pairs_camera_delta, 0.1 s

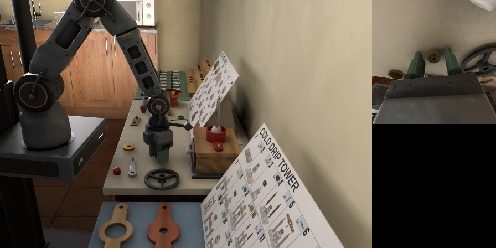R -90 105 1048, -3 91 41, 53 36 -77, 46. Base. Camera 547, 3 -91 -41

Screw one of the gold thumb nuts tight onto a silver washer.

position x=+0 y=+0 z=+0 rotation rx=+0.0 ry=+0.1 rz=-0.1 grip=-40 | base forward=+0 left=+0 turn_left=+0.0
